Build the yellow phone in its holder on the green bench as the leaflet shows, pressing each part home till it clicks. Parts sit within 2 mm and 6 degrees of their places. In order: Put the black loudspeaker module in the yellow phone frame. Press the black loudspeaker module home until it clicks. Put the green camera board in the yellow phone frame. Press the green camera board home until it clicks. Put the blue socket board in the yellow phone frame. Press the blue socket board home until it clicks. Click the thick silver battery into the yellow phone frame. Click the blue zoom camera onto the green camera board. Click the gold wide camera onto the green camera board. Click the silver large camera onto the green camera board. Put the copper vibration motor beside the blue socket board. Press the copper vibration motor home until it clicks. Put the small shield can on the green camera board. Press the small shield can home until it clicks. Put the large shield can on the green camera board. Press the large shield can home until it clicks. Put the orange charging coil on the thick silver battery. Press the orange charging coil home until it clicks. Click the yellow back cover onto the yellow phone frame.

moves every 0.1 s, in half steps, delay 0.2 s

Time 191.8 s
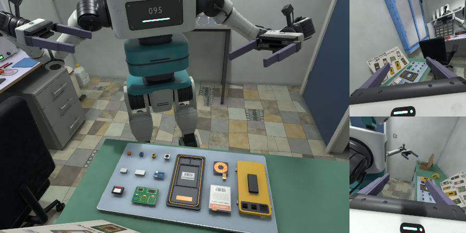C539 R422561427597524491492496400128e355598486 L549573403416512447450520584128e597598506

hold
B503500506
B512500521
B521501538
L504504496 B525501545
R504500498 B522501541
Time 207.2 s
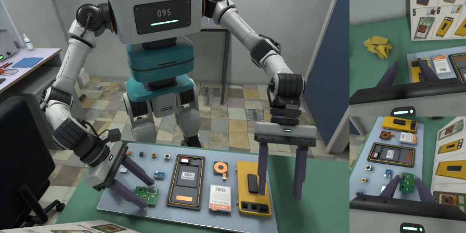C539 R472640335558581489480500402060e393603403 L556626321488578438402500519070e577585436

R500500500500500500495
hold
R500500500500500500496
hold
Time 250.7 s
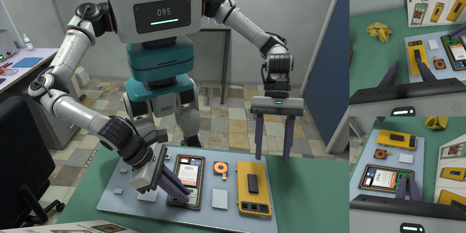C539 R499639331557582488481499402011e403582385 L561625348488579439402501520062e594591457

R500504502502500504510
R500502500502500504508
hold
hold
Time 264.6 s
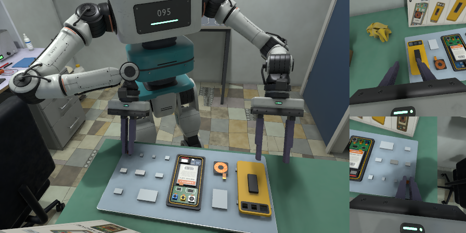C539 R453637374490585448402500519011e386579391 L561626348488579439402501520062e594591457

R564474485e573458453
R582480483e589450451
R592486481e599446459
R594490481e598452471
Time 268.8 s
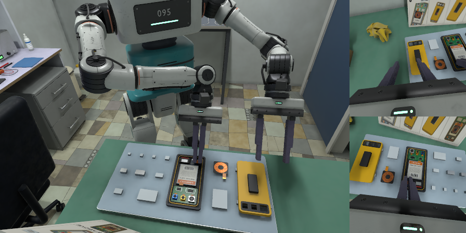C539 R510638361490585448402500519000e444567381 L561626348488579439402500520062e594591457

R500506500
R498512500
R498514500
R498516502
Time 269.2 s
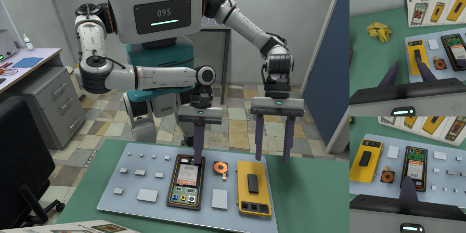C539 R510639361490585448402500519000e444568381 L561625348488579439402500520062e594591457

R496520502500500500500
R496524502
R496528502
R494530502
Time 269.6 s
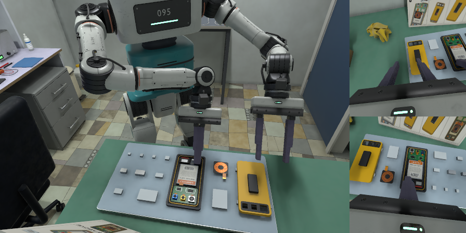C539 R510640361491584447402501519000e444569381 L561625348488578439402501520062e594591457

hold
hold
R496520502
R496508500
R488488500
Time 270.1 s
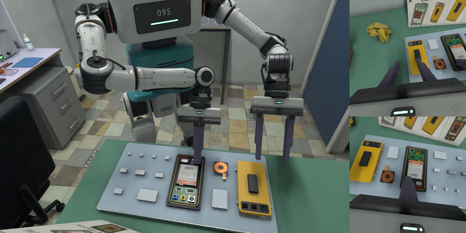C539 R510640361491584446402501519000e444569381 L561625348488579439402501520062e594591457

R472466496502500500536
R446458493
R420468493
R406480491498502502500e410476485
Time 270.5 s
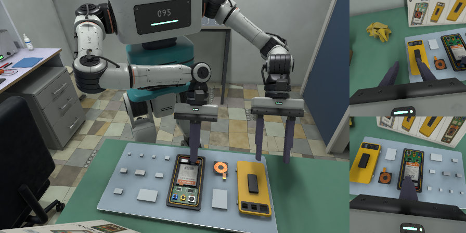C539 R503634360491585448402501519000e437565379 L561625348488579439402500520062e594591457

R400488491
R398494491
R398498489498500502500
R402502489
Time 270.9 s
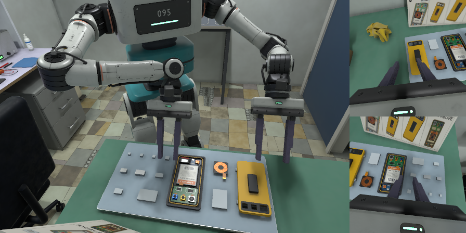C539 R481631359490584447402501519036e415562377 L561625348488579439402500520062e594591457

R408506491
R420510493e422494525
R432512495e434494525
R446512495498500502500e450494521
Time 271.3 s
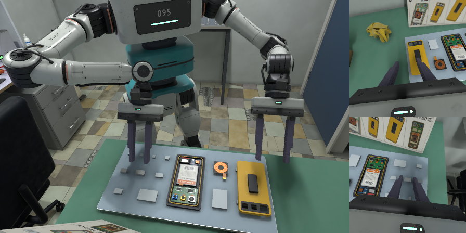C539 R461632357490584446402501519036e395560382 L561625348488579439402500520062e594591457

R458516497
R474514498
R486512498
hold
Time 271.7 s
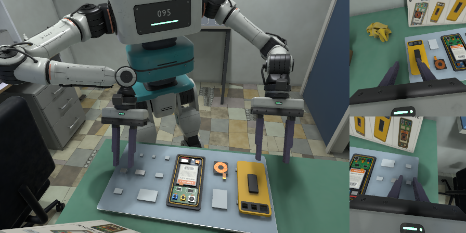C539 R451635356490583445402500519036e386560386 L561626348488579439402500520062e594591457

R498502500
hold
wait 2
R500508498500502500500
R500516496
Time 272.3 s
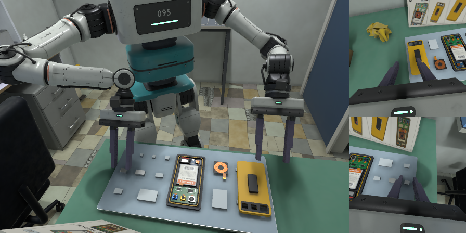C539 R450635356490583445402500519036e385560387 L561625348488579439402500520062e594591457

R500520498
R500516500500500498494
R500512500
R498508500
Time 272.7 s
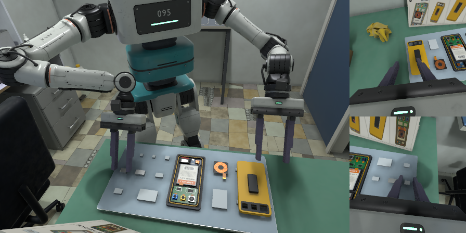C539 R450639356489583445402500520036e386562387 L561626348488579439402500520062e594591457

hold
R500500500
R500500500500500500495
hold
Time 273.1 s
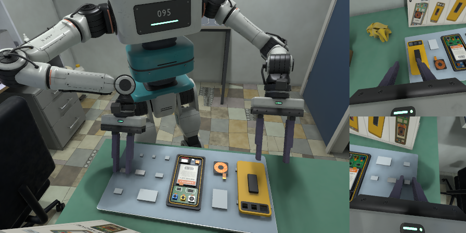C539 R450640356490583445402501520030e385562387 L561625348488579439402500520062e594591457

R500500500500500500495
hold
hold
R500500500500500500496
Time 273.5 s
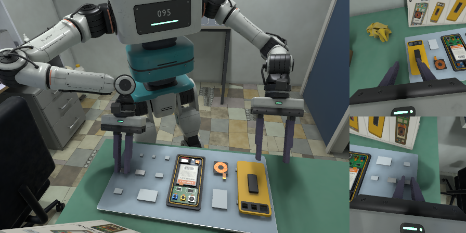C539 R450640356490583445402501520020e385563387 L561626348488579439402500520062e594591457

hold
R500500500500500502496
hold
R500500500500500500500
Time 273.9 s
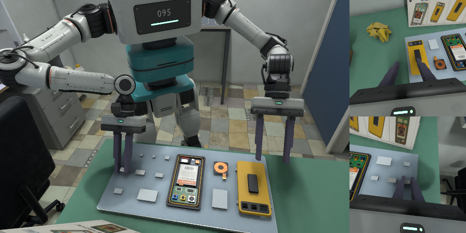C539 R450640356490583445402501520020e386563387 L561626348488579439402500520062e594591457

hold
hold
R500490500
R504480498
R520466492
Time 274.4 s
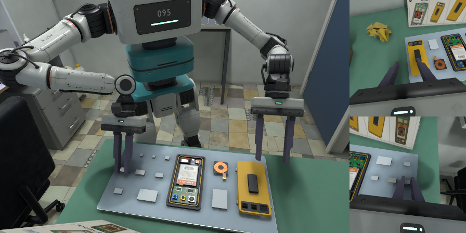C539 R450640356489583445402500520020e386562387 L561626348488579439402500520062e594591457

R540466485
R560474473
R576480467e574494471
R586488465e586492471
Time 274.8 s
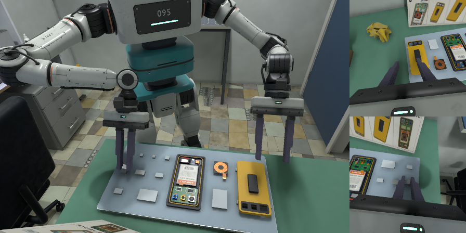C539 R456634353489583445402500520019e393560383 L561625348488579439402501520062e594591457

R590494463
R586500465
R582502467
R572508471
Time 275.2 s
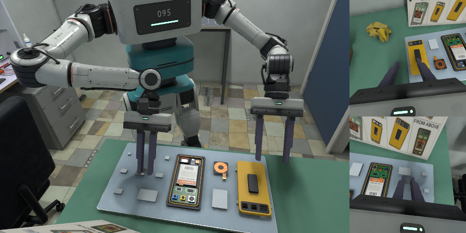C539 R475631345489583446402500520019e412560377 L561626348488579439402500520062e594591457

R560512475
R546514481
R534516486
R520516490
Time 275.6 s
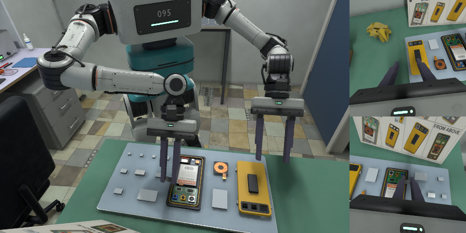C539 R491634338489583446402500520019e425562377 L561626348488579439402501520062e594591457

R508514496
hold
hold
R500500498
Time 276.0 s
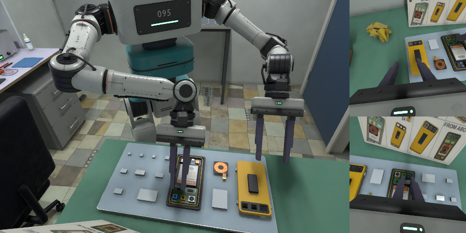C539 R494637337489583445402500520019e428564377 L561626348488579439402500520062e594591457

hold
hold
hold
R500506500
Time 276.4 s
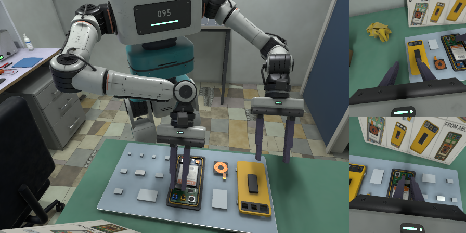C539 R494637336489583445402500520019e428564377 L561626348488579439402500520062e594591457

R500514500
R498514500
R500508502
R500504502
R500502500500500500510
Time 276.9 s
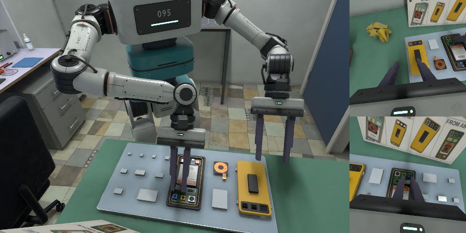C539 R494639336489583445402500520019e428565377 L561626348488579439402500520062e594591457

R500500500500500500506
R500500500
hold
hold
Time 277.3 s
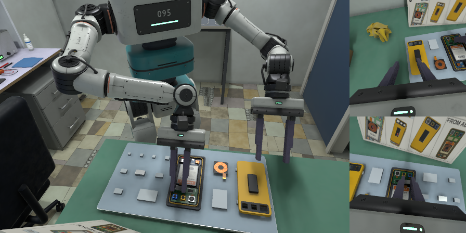C539 R494639337489583445402500520029e428565377 L561626348488579439402500520062e594591457

hold
hold
hold
R500496500
R500492500
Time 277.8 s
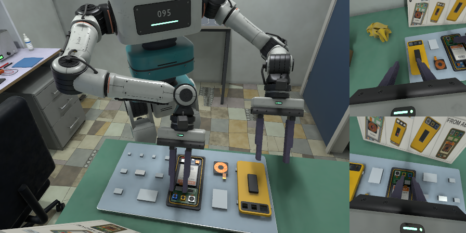C539 R494639337489583445402500520025e428565377 L561626348488579439402500520062e594591457

R500492498
hold
R498500498
R498500500500500500475
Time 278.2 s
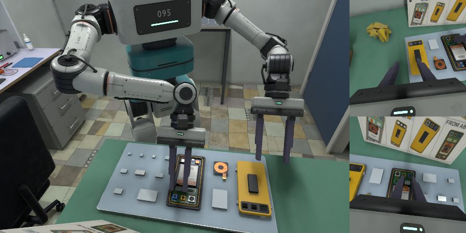C539 R494638336489583445402500520025e428565377 L561626348488579439402500520062e594591457

R500500500
hold
hold
hold
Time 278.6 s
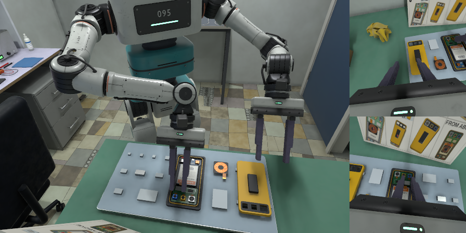C539 R494638336489583445402500520000e428565377 L561626348488579439402500520062e594591457

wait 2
R500506500
R500512500
R498514502
R498516502
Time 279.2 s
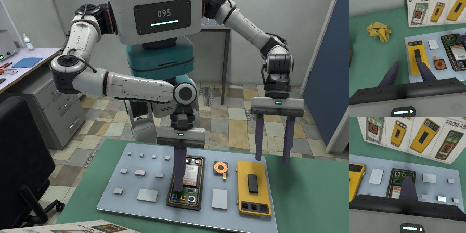C539 R494639336489583445402500520000e428565377 L561625348488579439402500520062e594591457

R498520504
R496524504
R496528506
R496530506
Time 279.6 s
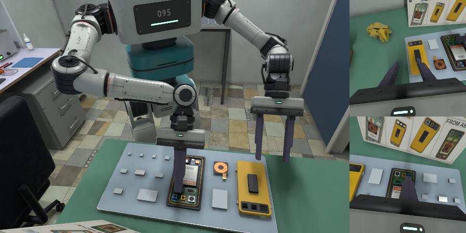C539 R494639336490582444402501520000e428566378 L561625348488579439402501520062e594591457

hold
hold
R496520504506498502500
R496508504
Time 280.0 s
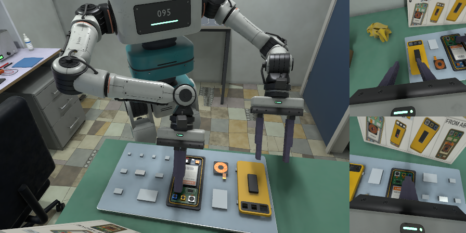C539 R494639336490582443402501520000e428566378 L561625348488578439402501520062e594591457

R492486506
R480466512504502502540
R456458523500502500540e456472497
R432470535500500500540e434476499
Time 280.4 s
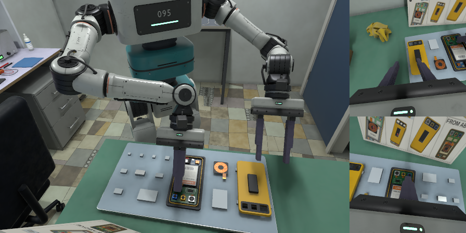C539 R493637337489583445402500519000e426564377 L561626348488579439402500520062e594591457

R423484541498500500540e428486503
R423496543498502502540e430496507
R432502537500502502534e440500509
R440508533e450498509
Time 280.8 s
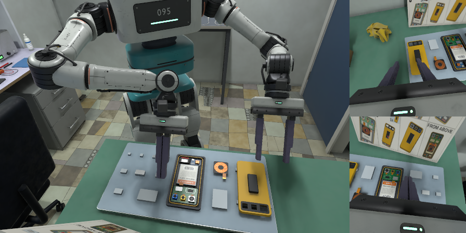C539 R478631345489582444402501519023e410560378 L561626348488579439402500520062e593590457

R452512525500502500500
R466512518
R478514512
R488514506
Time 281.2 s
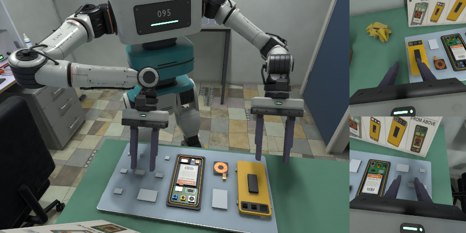C539 R466633352489582444402501520046e401561380 L561626348488579439402500520062e594591457

hold
hold
R500500500
hold
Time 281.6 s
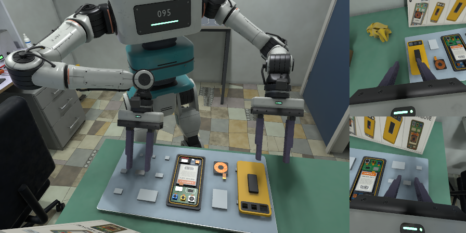C539 R464635353489582444402500521046e400562381 L561625348488579439402500520062e594591457

hold
R500508500
R500516498500498502500
R500520498
R500518500500500500494
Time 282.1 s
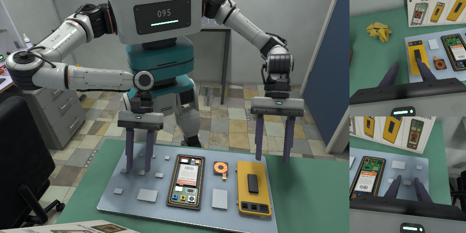C539 R464637353488582444402500520046e400563381 L561625348488579439402500520062e594591457

R498512500
R498506500
R500504500
hold
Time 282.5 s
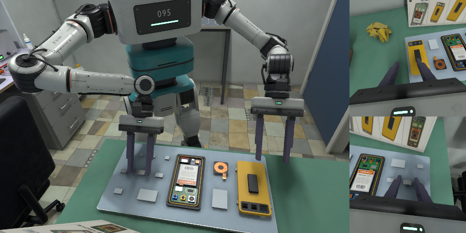C539 R464640353488582444402500520045e400564381 L561625348488579439402500520062e594591457

hold
R500498500500500500495
hold
hold
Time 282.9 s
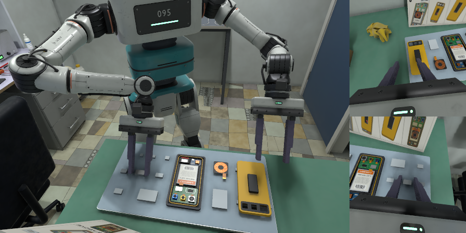C539 R464640353488582444402500520035e400564381 L561625348488579439402500520062e594591457

R500500500500500500495
hold
R500500500500500500495
hold
